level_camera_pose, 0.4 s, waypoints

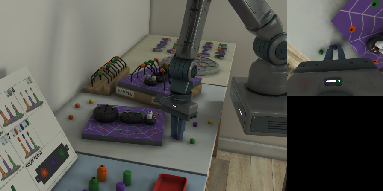R 139 604 1211, 0 100 0, -71 0 70, 15. Base. Camera 1419, 2 36 93, 100 -5 0
R535651553500600500429500570015 B500500500

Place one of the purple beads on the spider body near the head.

R532644554500600500429500570000
